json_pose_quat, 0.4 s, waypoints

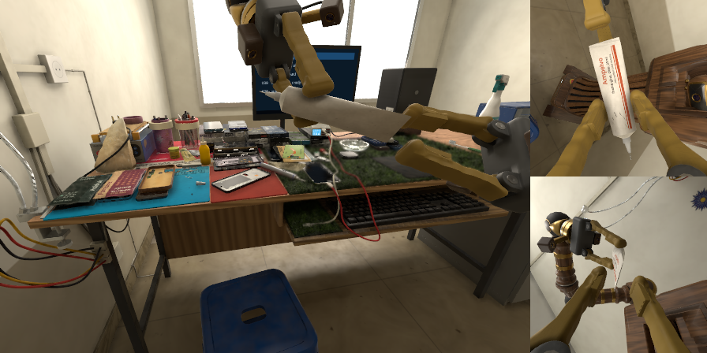R 448 54 974, -40 88 25, -78 -18 -60, 32. L 409 159 1008, -41 -66 -62, -48 -42 77, 31. Camera 165 52 1032, 76 52 -40, 56 -83 -1
{"right": {"position": [0.448, 0.054, 0.974], "rotation": [0.626, -0.594, 0.142, 0.486], "gripper": 0.032}, "left": {"position": [0.409, 0.159, 1.008], "rotation": [0.426, 0.840, -0.328, -0.077], "gripper": 0.031}}

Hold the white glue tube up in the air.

{"right": {"position": [0.426, 0.108, 0.989], "rotation": [0.625, -0.594, 0.140, 0.487]}, "left": {"gripper": 0.029}}
